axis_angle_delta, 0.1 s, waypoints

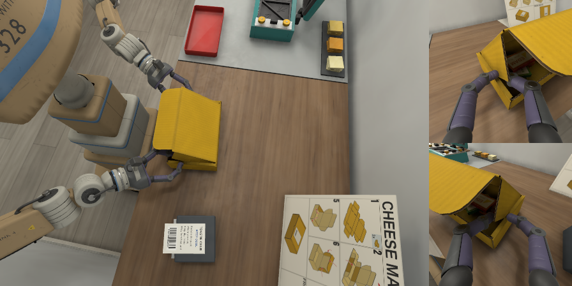R 416 -209 95, 74 53 -41, 58 -81 0, 21, tips 0 -18 146, 0 19 146. L 413 5 89, 80 -43 -41, -47 -88 -1, 2, tips 0 8 146, 0 -10 147. Base. Camera 568 -358 724, -6 33 -94, 99 13 -2

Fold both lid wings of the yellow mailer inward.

right position: -2.7 -2.4 3.0; rotation: -0.22 0.14 0.97 7.3; gripper: 5.4; thumb: 0.0 -2.0 0.0; index: 0.0 1.7 0.0
left position: -0.2 -0.2 -0.2; rotation: 0.06 0.50 -0.87 0.7; gripper: 0.0; thumb: 0.0 -1.1 -0.6; index: 0.0 1.7 -0.8
base: 0.0 0.0 0.0
